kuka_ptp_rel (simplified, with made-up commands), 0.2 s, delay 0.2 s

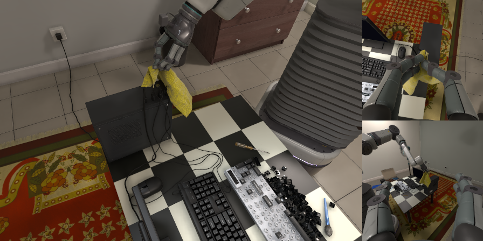R joints 65 12 -15 76 112 -95 32, 650 -39 649, -28 96 -7, 96 28 3, 126, tips 0 -75 146, 12 74 147, -12 74 147. L joints -11 116 -21 115 44 -51 -142, 502 654 395, 26 56 -79, 91 -41 0, 0, tips 0 6 143, 12 -5 146, -12 -6 145. Torso joints 166. Camera 170 1085 839, 29 -53 -80, -84 -54 5

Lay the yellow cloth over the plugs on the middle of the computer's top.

L: PTP_REL {A1 -7.70, A2 -0.19, A3 5.95, A4 -6.26, A5 1.55, A6 3.12, A7 -2.00}
L: SET_thumb({thumb_x 0.0, thumb_y -0.1, thumb_z 0.1})
L: SET_index({index_x 0.0, index_y -0.1, index_z 0.1})
L: SET_middle({middle_x 0.0, middle_y 0.1, middle_z 0.0})
